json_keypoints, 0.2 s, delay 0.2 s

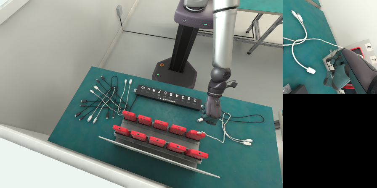R 702 216 86, 23 -24 -94, 86 50 8, 13, tips 17 27 106, 17 67 108, 7 43 74, -10 40 66, -21 39 59. Base. Camera 985 17 754, -41 -21 -89, -35 93 -6
{"arm": {"points": [674.2, 244.4, 199.5, 687.5, 207.5, 84.9, 715.9, 224.0, 87.6], "thumb": [17.4, 27.0, 106.2], "index": [17.3, 66.7, 107.6], "middle": [6.6, 43.2, 74.3], "ring": [-10.0, 40.5, 66.2], "little": [-21.2, 39.1, 59.4]}, "base": [0.0, 0.0, 0.000]}

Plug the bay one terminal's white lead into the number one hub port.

{"arm": {"points": [657.2, 249.8, 165.3, 685.6, 205.4, 56.2, 710.9, 226.7, 59.2], "thumb": [17.4, 26.9, 106.2], "index": [17.4, 66.8, 107.4], "middle": [6.6, 43.4, 73.7], "ring": [-10.0, 40.5, 66.4], "little": [-20.8, 39.1, 59.3]}}
